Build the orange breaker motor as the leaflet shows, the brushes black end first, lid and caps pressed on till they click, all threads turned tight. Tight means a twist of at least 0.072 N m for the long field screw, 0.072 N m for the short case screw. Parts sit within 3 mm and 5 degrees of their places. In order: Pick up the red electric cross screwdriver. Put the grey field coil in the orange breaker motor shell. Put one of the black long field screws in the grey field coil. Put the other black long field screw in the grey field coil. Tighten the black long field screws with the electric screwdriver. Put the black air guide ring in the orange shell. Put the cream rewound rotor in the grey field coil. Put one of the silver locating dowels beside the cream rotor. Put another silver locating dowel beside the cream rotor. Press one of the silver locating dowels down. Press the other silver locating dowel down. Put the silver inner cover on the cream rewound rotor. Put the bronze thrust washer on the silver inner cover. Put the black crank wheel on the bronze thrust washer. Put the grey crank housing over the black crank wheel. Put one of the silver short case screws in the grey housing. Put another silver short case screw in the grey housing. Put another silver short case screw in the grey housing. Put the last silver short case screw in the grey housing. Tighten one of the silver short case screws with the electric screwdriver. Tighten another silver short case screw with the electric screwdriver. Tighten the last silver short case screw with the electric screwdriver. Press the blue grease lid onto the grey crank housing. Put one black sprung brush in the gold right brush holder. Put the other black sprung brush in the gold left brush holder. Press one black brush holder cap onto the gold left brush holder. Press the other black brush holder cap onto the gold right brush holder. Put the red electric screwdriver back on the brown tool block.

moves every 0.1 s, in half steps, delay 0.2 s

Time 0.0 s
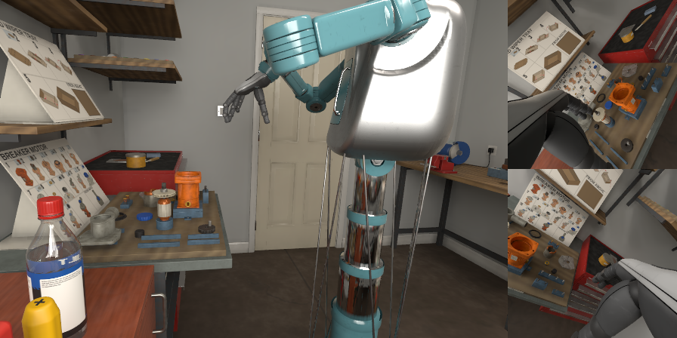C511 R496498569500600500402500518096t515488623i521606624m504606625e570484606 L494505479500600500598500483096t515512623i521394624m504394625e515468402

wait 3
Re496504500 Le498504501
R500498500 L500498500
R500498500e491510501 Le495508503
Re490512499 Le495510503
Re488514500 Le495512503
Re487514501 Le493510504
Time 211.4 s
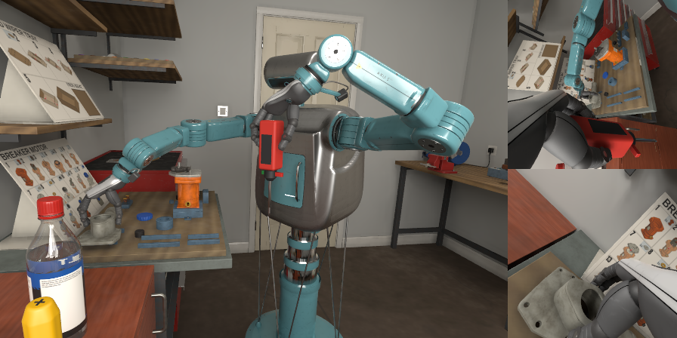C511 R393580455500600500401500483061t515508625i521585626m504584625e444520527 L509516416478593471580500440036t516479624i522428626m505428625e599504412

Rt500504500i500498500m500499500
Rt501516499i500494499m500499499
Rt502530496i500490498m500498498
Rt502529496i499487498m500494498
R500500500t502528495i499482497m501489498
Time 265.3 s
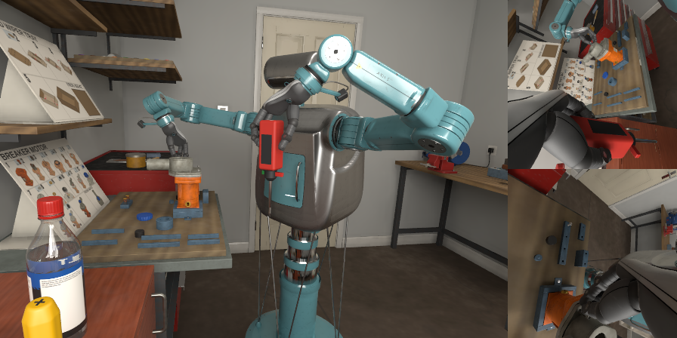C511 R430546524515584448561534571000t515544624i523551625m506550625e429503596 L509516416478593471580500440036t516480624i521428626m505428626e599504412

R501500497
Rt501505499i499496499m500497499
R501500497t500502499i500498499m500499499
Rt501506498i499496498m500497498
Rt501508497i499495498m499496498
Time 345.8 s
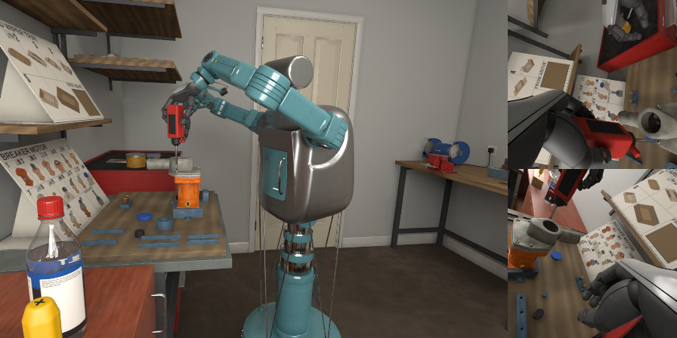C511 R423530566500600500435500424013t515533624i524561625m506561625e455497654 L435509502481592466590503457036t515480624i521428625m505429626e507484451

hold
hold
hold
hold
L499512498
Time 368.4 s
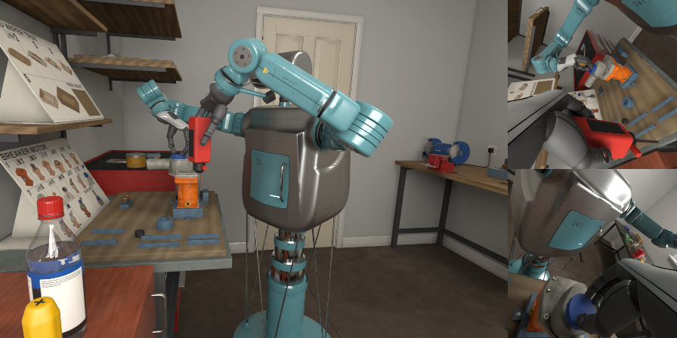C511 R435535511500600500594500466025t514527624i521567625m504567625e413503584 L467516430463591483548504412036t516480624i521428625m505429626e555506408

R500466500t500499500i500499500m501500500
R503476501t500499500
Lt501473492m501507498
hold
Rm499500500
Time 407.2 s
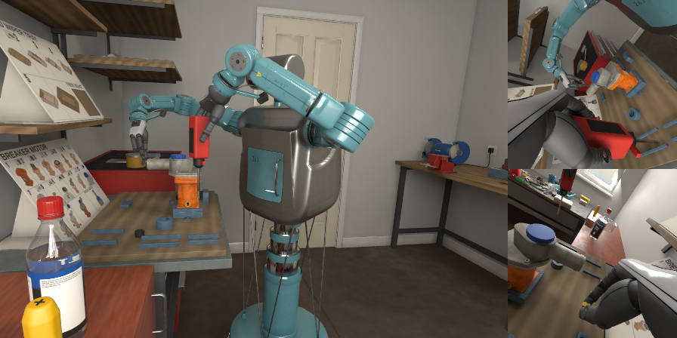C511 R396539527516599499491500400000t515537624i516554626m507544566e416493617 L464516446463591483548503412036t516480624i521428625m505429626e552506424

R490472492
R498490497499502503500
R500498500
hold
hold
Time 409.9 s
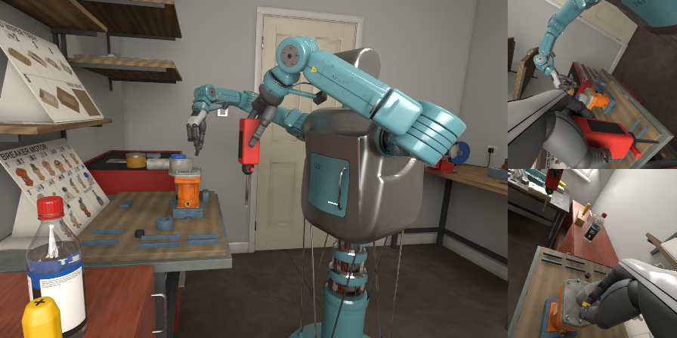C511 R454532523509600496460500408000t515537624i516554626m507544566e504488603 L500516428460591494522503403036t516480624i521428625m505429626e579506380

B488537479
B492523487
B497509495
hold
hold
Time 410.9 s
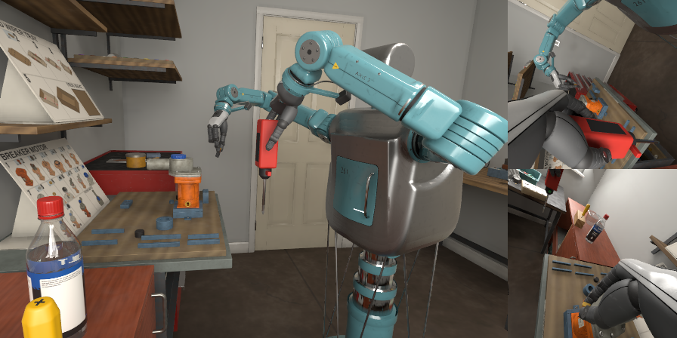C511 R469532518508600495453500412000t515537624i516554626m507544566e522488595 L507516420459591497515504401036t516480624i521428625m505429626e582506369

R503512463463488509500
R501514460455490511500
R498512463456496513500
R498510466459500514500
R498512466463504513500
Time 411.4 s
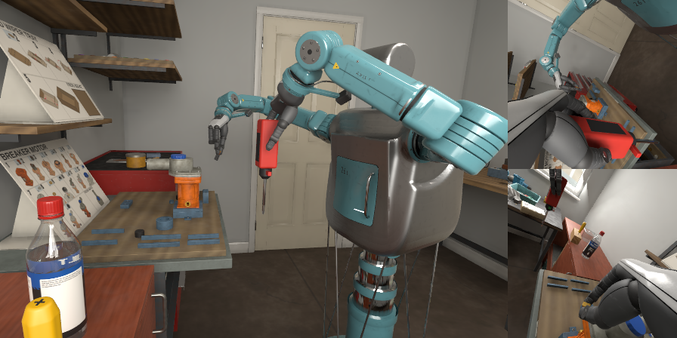C511 R469534510503596471459475412000t515537624i516554626m507544566e523497600 L507516420459591497514503401036t516480624i521428625m505429626e582506369

R495514465468510513500
R494514468472512512500
R493514469478516514500
R492516468482518513500
R493518466488520512500
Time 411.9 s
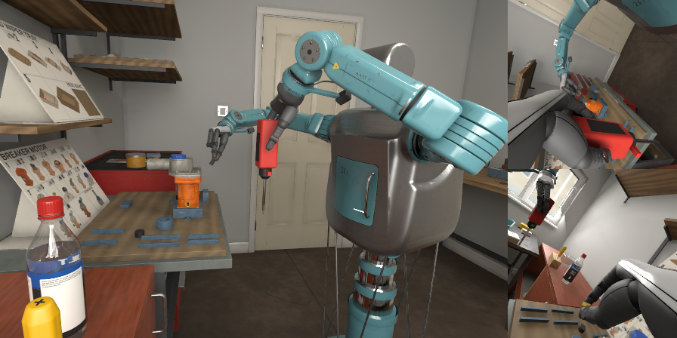C511 R467537500489582445458445427000t515537624i516554626m507544566e523505602 L507516420459591497515503401036t516480624i521428625m505429626e582506369

R492518468494522513500e480440463
R487518468500522514500
R484524470506524513500
R482524471513526513500e469442427
R482526471518528515500e470454425
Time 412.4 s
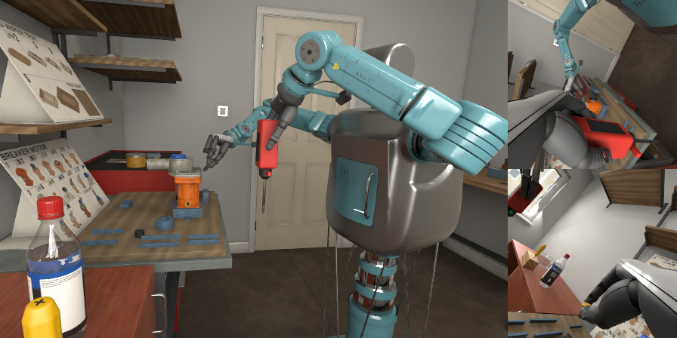C511 R464542491469576443453436439000t515537624i516554626m507544566e517492591 L507516420459591497515503401036t516480624i521428625m505429626e582506369

R481530469525526513500e469462416
R477532470529526513500e472464405
R472532470533526512500e474472394
R472536470536528513500e477484394
R468536471541528512500e479500391
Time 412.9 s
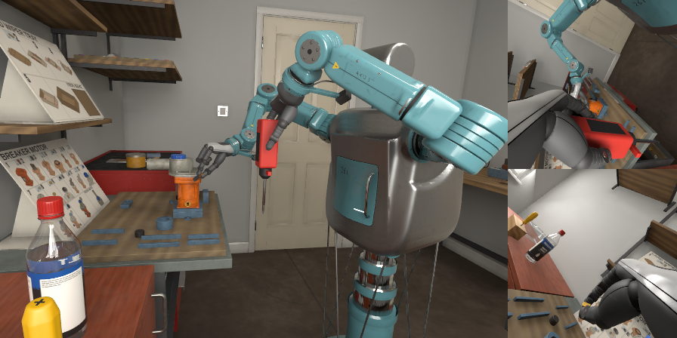C511 R457550484448580470446442439000t515537624i516554626m507544566e510482568 L507516420459591497515503401036t516480624i521428625m505429626e582506369

R467538473544530510500e482514391
R465536474546532509500e485528396
R465536474546534509500e484554402
R467538478544538506500e487570407 Le500498500
R470536481542540503500e494582410
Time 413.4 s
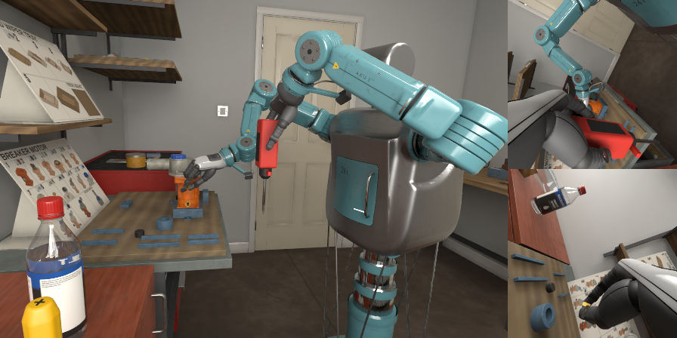C511 R448560479438577518434461436000t515537624i516554626m507544566e505488540 L507516420459591497515503401036t516480624i521428625m505429626e582506369

R475532487542540500500e501592415
R483532492538542497500e512598417
R490530499535544495500e525598419
R500524507532544492500e537592416
R514520515528542488500e548578426
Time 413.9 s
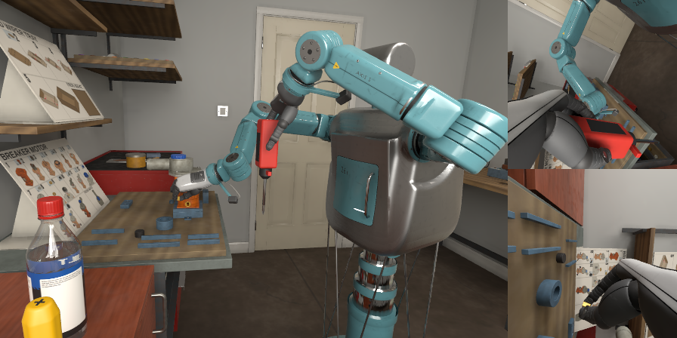C511 R442569477455561565412483455000t515537624i516554626m507544566e507512516 L507516420459591497515503401036t516480624i521428625m505429626e582506369

R524518520523538488500e555568429
R521518527516528492500e542552453
R507520531e505530497
R495520534502502499500e480514529
R492522533500500500500e476514538
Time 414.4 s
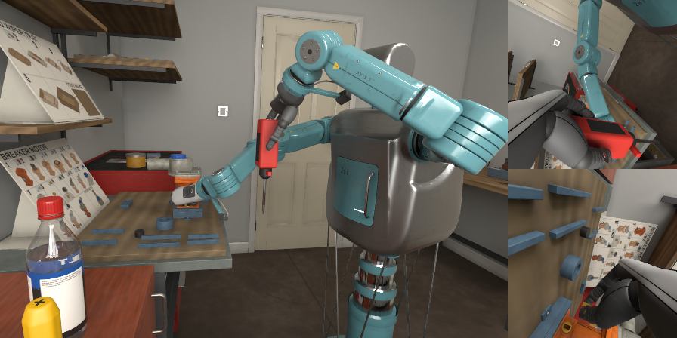C511 R447574482486548587401499484000t515537624i516554626m507544566e516528503 L507516420459591497515504401036t516480624i521428625m505429626e582506369

R494520528e481514533
R495516522e485512528
R499510517
R499504510
hold
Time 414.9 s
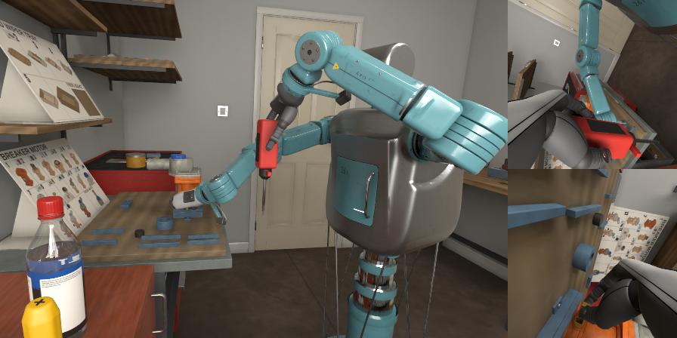C511 R446579490486548587401500484000t515537624i516554626m507544566e512531511 L507516420459591497515504401036t516480624i521428625m505429626e582506369

hold
hold
R501500502499500503500
R500500504500500507500
R498500508500500507500e496510512
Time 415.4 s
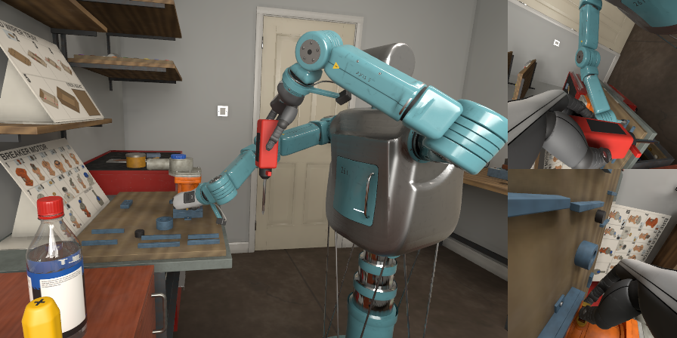C511 R446579491486548587401499484000t515537624i516554626m507544566e511531512 L507516420459591497514503401036t516480624i521428625m505429626e582506369

R498500508500500507500e497512514
hold
R501502502
hold
R500500500
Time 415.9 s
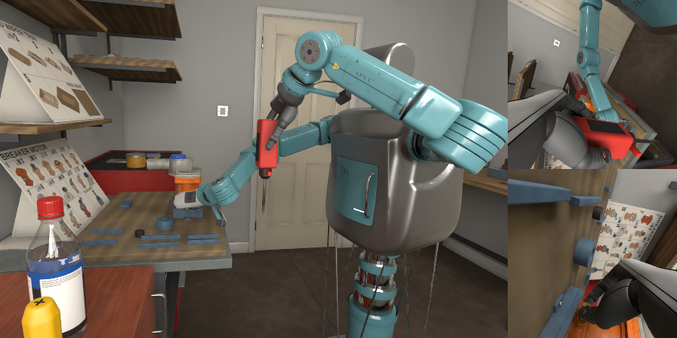C511 R445579492483547587401494484000t515537624i516554626m507544566e511532514 L507516420459591497514503401036t516480624i521428625m505429626e582506369

hold
hold
R500498500
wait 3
R499500503
R500500504
R501500506
R500500507
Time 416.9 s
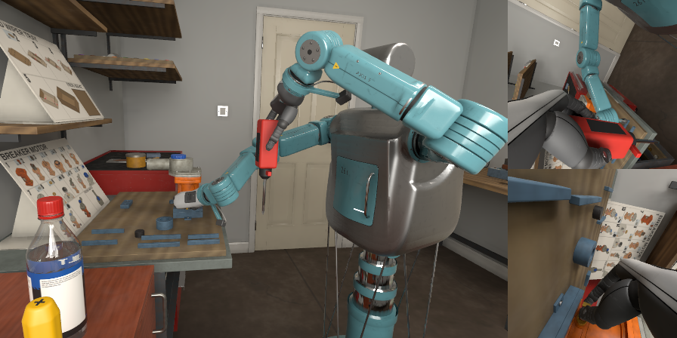C511 R445579492483547587401494484000t515537624i516554626m507544566e510532515 L507516420459591497514503401036t516480624i521428625m505429626e582506369

hold
R499500503
R499500503
hold
Rt501507498i501495498
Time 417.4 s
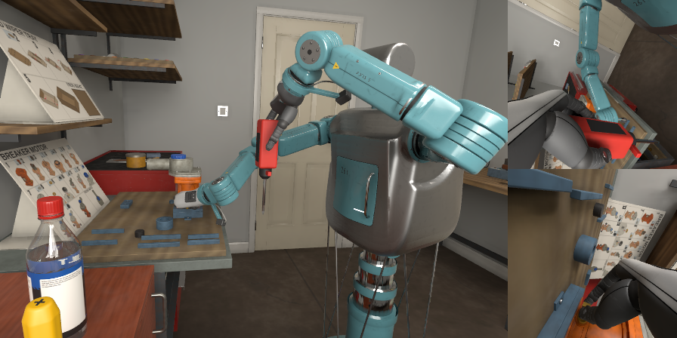C511 R445580494483547587401494484000t515537624i516554626m507544566e510532516 L507516420459591497514504401036t516480624i521428625m505429626e582506369

hold
hold
R501500506
R500500512
R498498515
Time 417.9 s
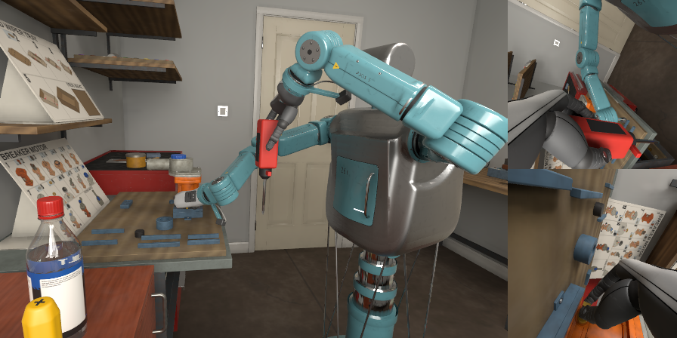C511 R445580494483547587402494484000t515537624i516555626m507544566e509532517 L507516420459591497514504401036t516480624i521428625m505429626e582506369

R498500515
R497500514500502500500
R498500513
R500500507
R499500503
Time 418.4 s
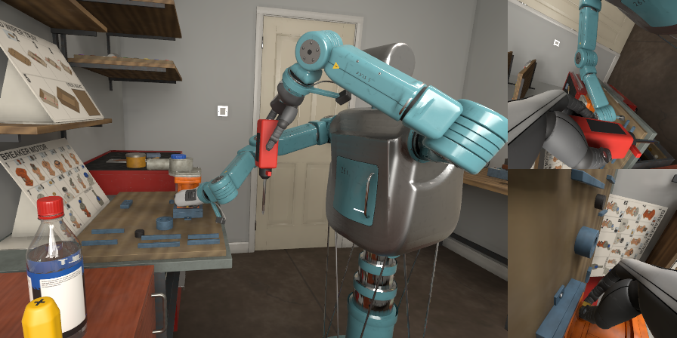C511 R445579498484547587401494485000t515537624i516555626m507544566e508532521 L507516420459591497514504401036t516480624i521428625m505429626e582506369

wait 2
Rt500503499i500497499
Rt499500500i500499500
Rt500499500i500501500
Rt500498500i500502500
Rt501498500i500502500
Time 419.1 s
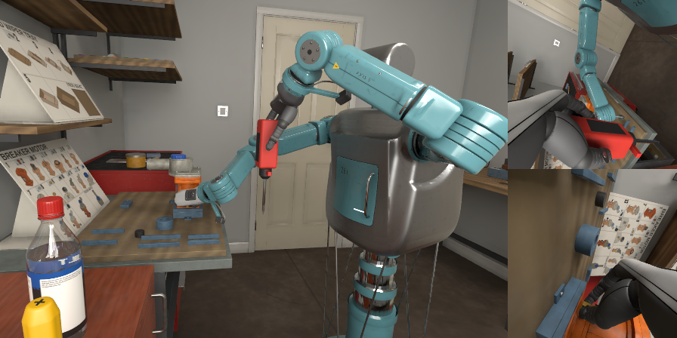C511 R445580498484547587401494485000t515537624i516556626m507544566e507532521 L507516420459591497514503401036t516480624i521428625m505429626e582506369

Rt501497500i500503500
Rt500495500i499506500m500500502
Rt500496500m500501504
hold
Rm500501504
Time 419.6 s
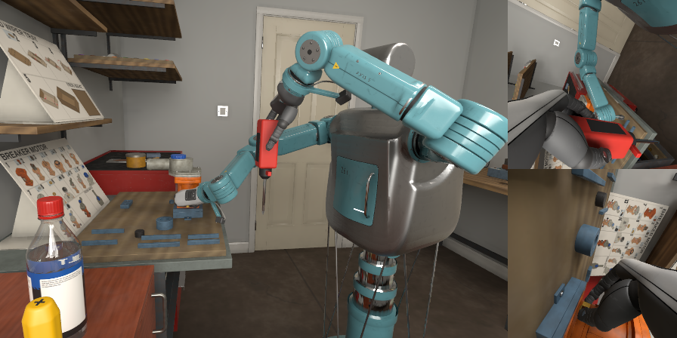C511 R445580498484547587401494485005t515532625i516560626m507544567e507532521 L507516420459591497514503401036t516480624i521428625m505429626e582506369

hold
hold
R502500492m500500502
R504500476
R505500474
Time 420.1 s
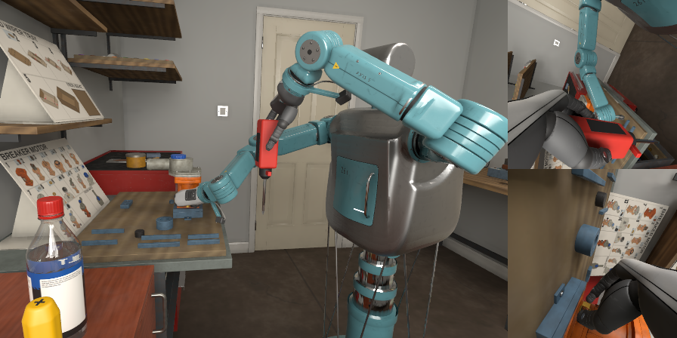C511 R445580498484547587401494485008t515531624i515563626m507545572e508532520 L507516420459591497514503401036t516480624i521428625m505429626e582506369

Rm500499501
R501500497
hold
hold
Rt500505500i501493500
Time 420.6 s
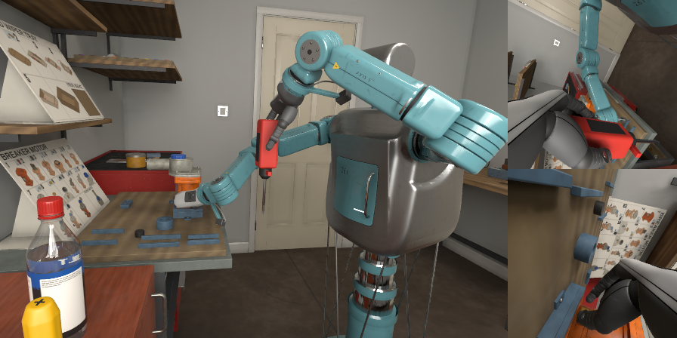C511 R445580494484547587401494485008t515531624i515563626m507544574e510533516 L507516420459591497514503401036t516480624i521428625m505429626e582506369

hold
Rt500505500
Rt500501500i501497499
Rt500508498i501490497m500500499
Rt500502500i500499500m499500500
Rt500505498i500495498
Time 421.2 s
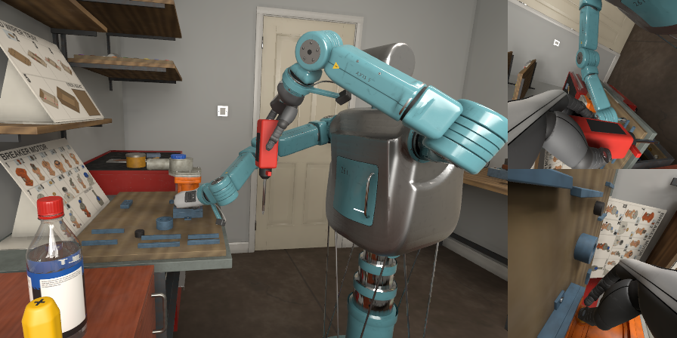C511 R445580494484547587401494485000t516535625i516556626m507544574e510533516 L507516420459591497514503401036t516480624i521428625m505429626e582506369

Rt500500501i500504501m500500501
R500498504
R500498512
R499500517
R497500518
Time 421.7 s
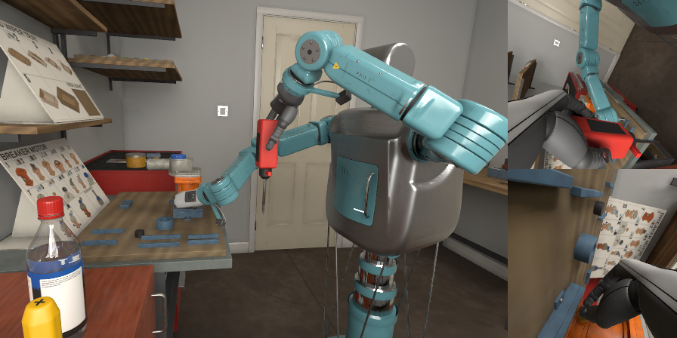C511 R445579495484547587401494485000t515539625i517555625m506544574e509532518 L507516420459591497514504401036t516480624i521428625m505429626e582506369

R498500513
hold
R501500502
hold
hold
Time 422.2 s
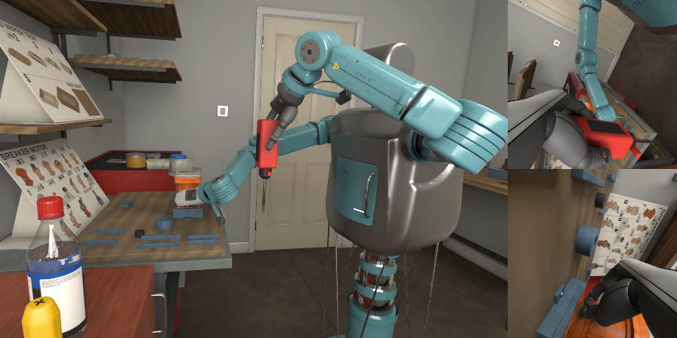C511 R445579498484547587401494485000t515539625i517556626m506544574e508532521 L507516420459591497514504401036t516480624i521428625m505429626e582506369

hold
R503500482
R507500465
R505500471
hold
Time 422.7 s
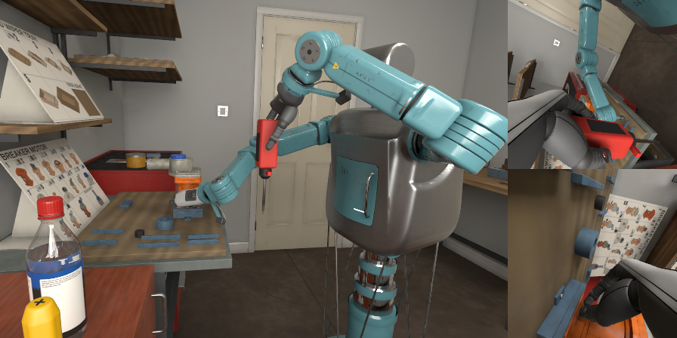C511 R446580494484547587401494485000t515539625i517556626m506544574e509533517 L507516420459591497514503401036t516480624i521428625m505429626e582506369

hold
hold
hold
hold
B500502504
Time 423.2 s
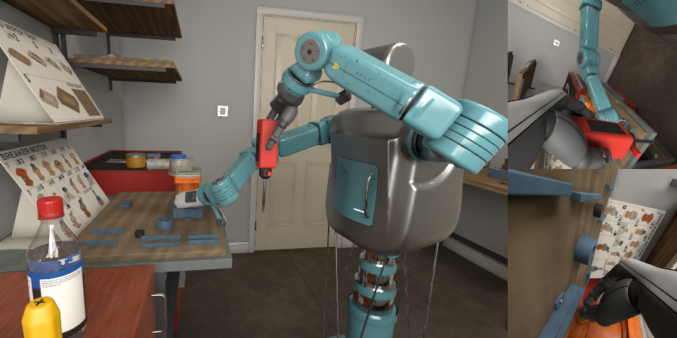C511 R446580493484547587401494485000t515539625i517556626m506544574e510533515 L507516420459591497514503401036t516480624i521428625m505429626e582506369

B499510516
B498521533
B497531548
B496537559
B495540564
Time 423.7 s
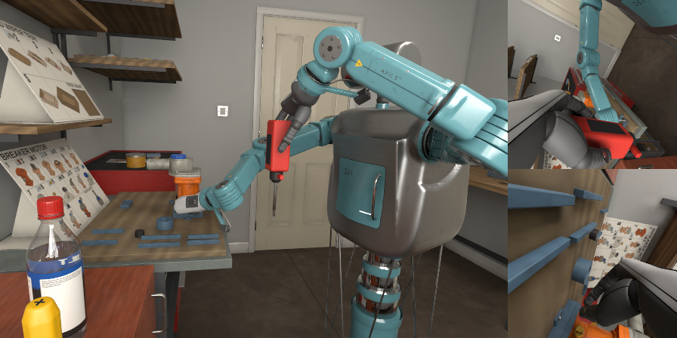C511 R450580470476547585403494476000t515539625i517556626m506544574e513533498 L518516403460591493524503403036t516480624i521428625m505429626e598506359

B495540563
B496537558
B497530548
B498521534
B499510517
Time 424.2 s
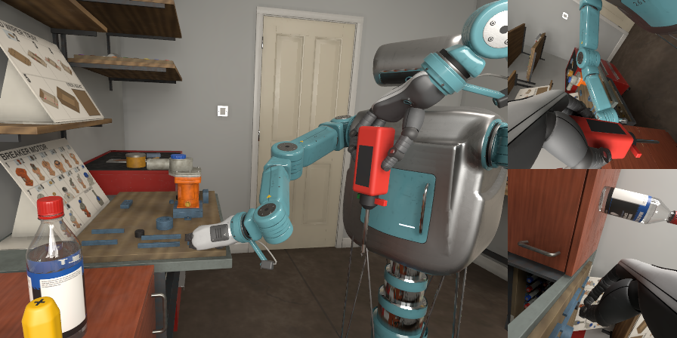C511 R472579415457547577411494454000t515539625i517556626m506544574e526533457 L554516365462591485545504411036t516480624i521428625m505429626e640506341

hold
hold
R498500501
hold
hold
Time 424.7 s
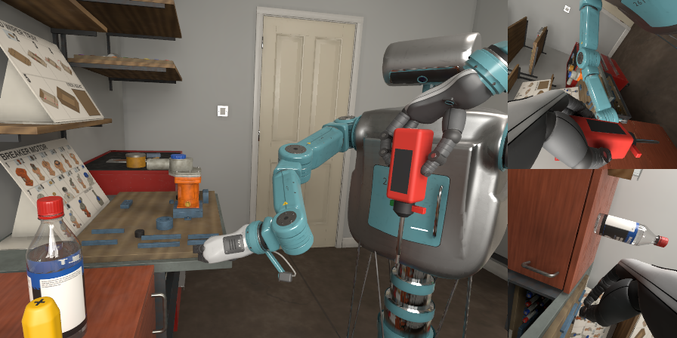C511 R475580410455547576413494452000t515539625i517556626m506544574e528533453 L558516362463591483548503412036t516479624i521428625m505429626e646506340

hold
R496500505497500499500
R476498522482504494500t500494500i499505500
R452496544466510491500t500489500i499511500
R436496561456514490500t500484500i499516500
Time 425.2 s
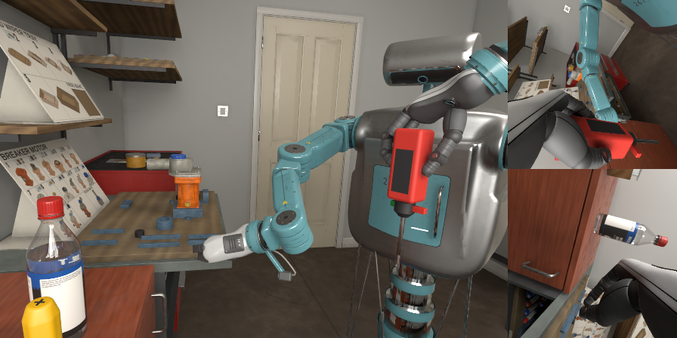C511 R473579411456551574412493453000t515538625i517556626m506544574e525532456 L558516361463591483548504412036t516480624i521428625m505429626e646506340

R434496564453514489500t500485500i499515500
R434496564450514488500
R434496564450514488500e454488601 Lt501473492
R434498564452514487500i500501500e465490599
R434496564452514487500e474496598
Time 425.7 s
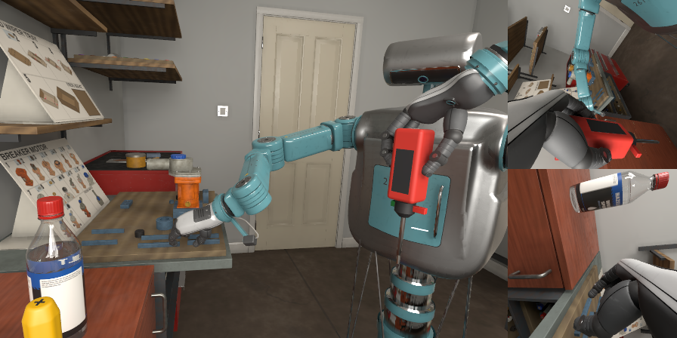C511 R457580426471582549406485470023t515520625i515574626m506544574e508529481 L558516362463591483548504412036t516480624i521428625m505429626e646506340

R433500567450514488500e482500596
R433498567450514488500
R433498567450514488500
R435500566452514487500
R435502566452514487500
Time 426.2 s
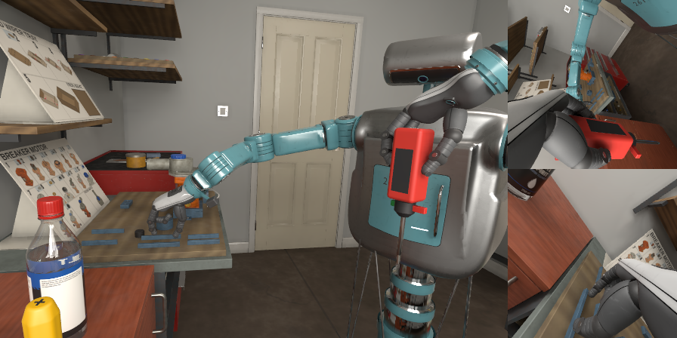C511 R439580442486599510401487489024t515520625i515574626m506544574e504529506 L558516362463591483548504412036t515479624i521428625m505428626e646506340

R435502566452514490500
R439502561454512491500
R445502555460510492500
R456502546467510492500
R464502536474508495500 Lt503473493
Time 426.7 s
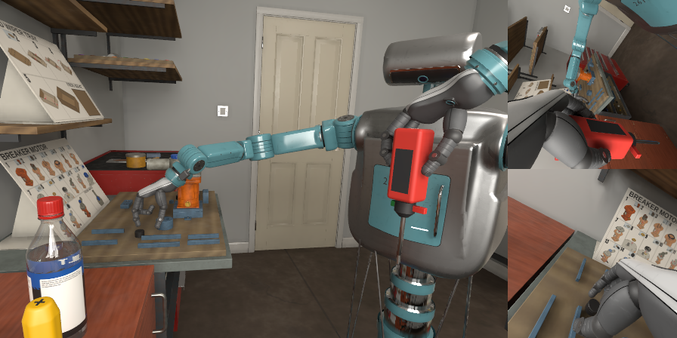C511 R423580457495595469400496504024t515520625i515574626m506544574e506531519 L558516362463591483548504412036t515479624i521428625m505428626e646506340

R479502520485504498500
hold
hold
R502500499
hold
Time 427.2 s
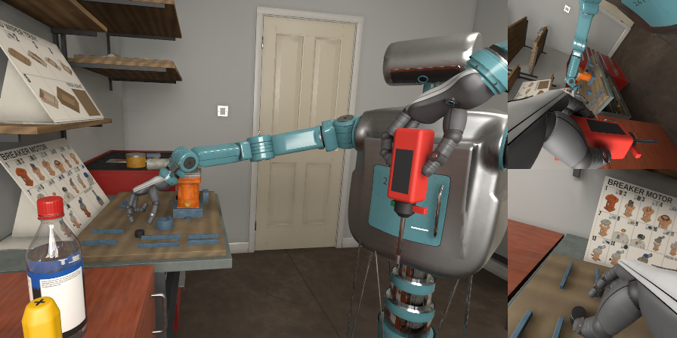C511 R418580462496590457400500508024t515520625i515574626m506544574e506531519 L558516362463591483548504412036t515480624i521428625m505428626e646506340

hold
R501500502
R499502503
R499502503
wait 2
R500520496e497500492
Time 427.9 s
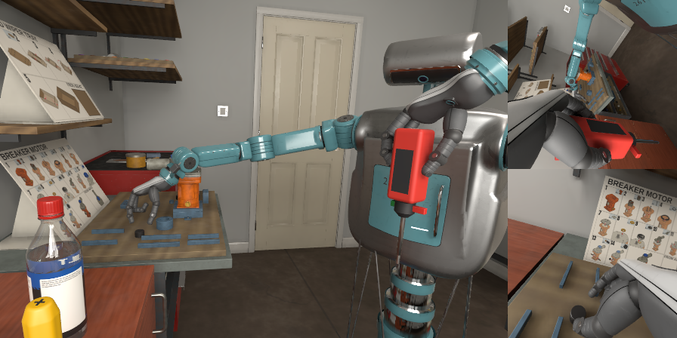C511 R418580462496591458400500508024t515520625i515574626m506544574e506532520 L558516362463591483548503412036t515480624i521428625m505428626e646506340

R497538492
R496540490
R499530494
R500516496
R500506500
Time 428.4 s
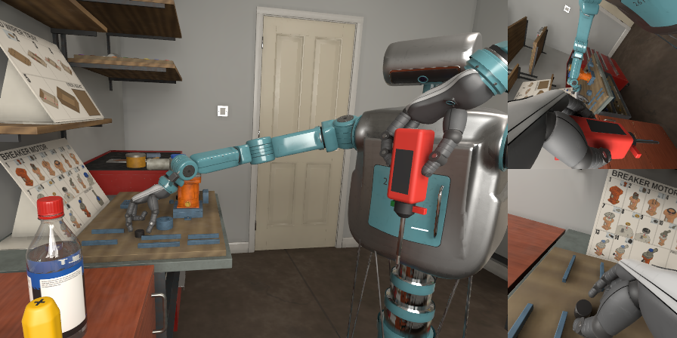C511 R418588460496590458400500508024t515520625i515574626m506544574e506534516 L558516362463591483548503412036t515480624i521428625m505428626e646506340

hold
hold
Rt500507500i500494500
Rt500513500i500488500
Rt500514500i500487500
Rt500504499i500496499
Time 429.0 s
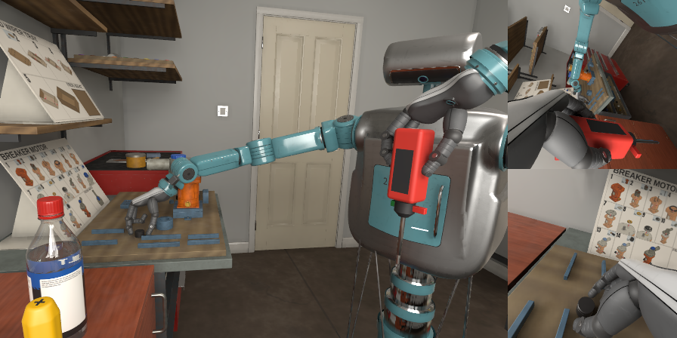C511 R418589460496591458400500508017t516524625i515569626m506544574e506534515 L558516362463591483548504412036t515480624i521428625m505428626e646506340

Rt500505498i501496498m500500497
hold
Rt500508499i501494499m500500497
Rm500500497 Lt504473492
hold
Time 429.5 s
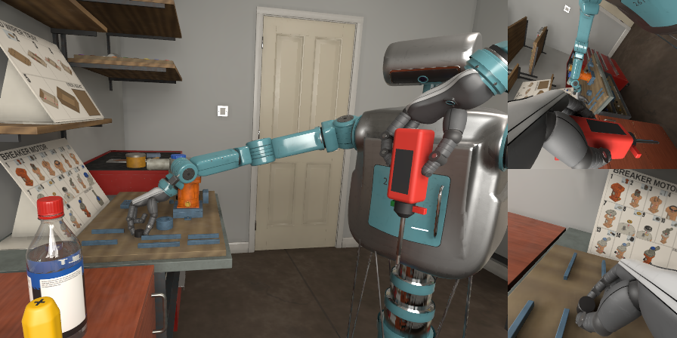C511 R418589460496591458400500508011t516528624i516566625m507544572e506534515 L558516362463591483548503412036t515480624i521428625m505428626e646506340

hold
R500494500
R500482500
R508474505512500500500
R523472514533496501500
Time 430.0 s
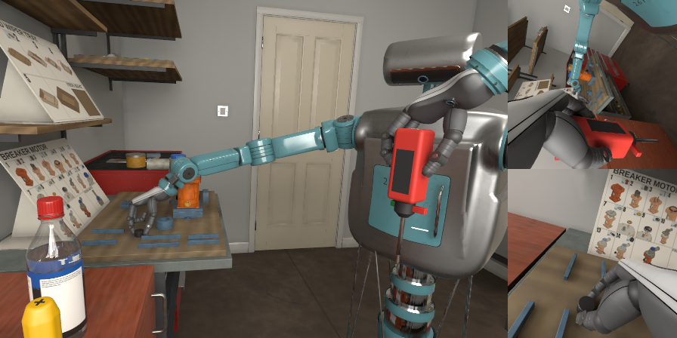C511 R418587460496591458400500508011t516529625i516566626m507544569e506533516 L558516362463591483548503412036t517479624i521428625m505429626e646506340

R531474521549494500500
R534474524555494501500
R535476523555494501500
R535476523555494501500
R535476523555494501500
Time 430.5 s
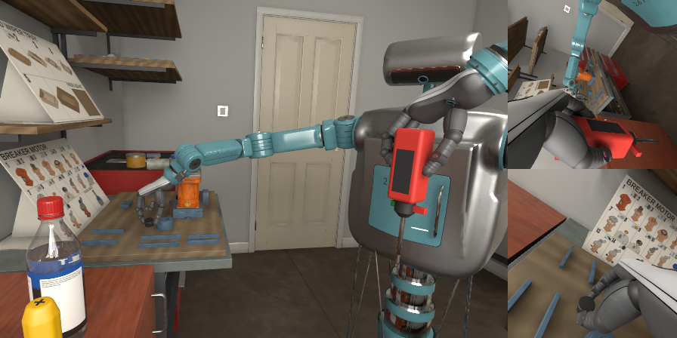C511 R425580467496600497400496503011t515529625i516566626m507544569e505527518 L558516362463591483548503412036t517479624i521428625m505429626e646506340

R537478522555494501500 Lt501473492
R537480522555492501500
R535480523555492501500
R536482525554494500500e496486482
R535482523552494501500
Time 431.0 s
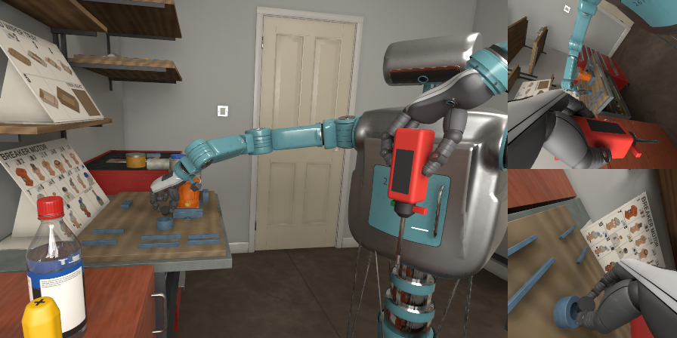C511 R435574475492589546400495494011t515529625i516566626m507544569e504524515 L558516362463591483548503412036t516479624i521428625m505429626e646506340

R535482523553494502500
R536484525555494501500
R535490530552496501500
R530500538548496501500
R518514541536496501500
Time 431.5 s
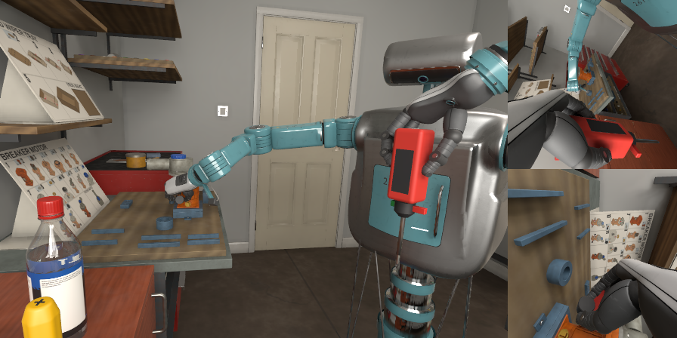C511 R444569483488556582401498487011t515529625i516566626m507544569e503523512 L558516362463591483548503412036t516479624i521428625m505429626e646506340

R505526539
R499526529504500500500
hold
hold
hold
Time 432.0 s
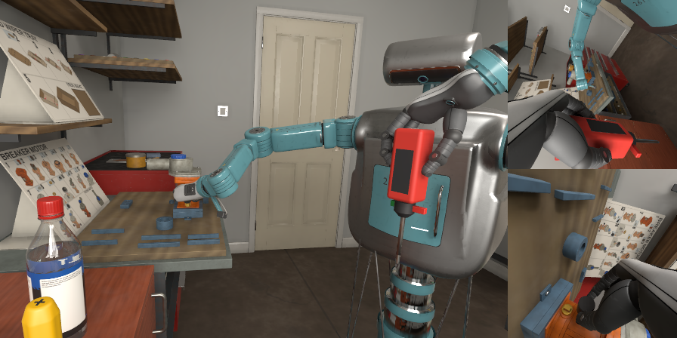C511 R446572492486542590401500484011t515529625i516566626m507544569e504526515 L558516362463591483548503412036t516479624i521428625m505429626e646506340

R500500500
R498502501
R499514506
R499526510t501506499i500493499m500500499
R498532513
R497528514
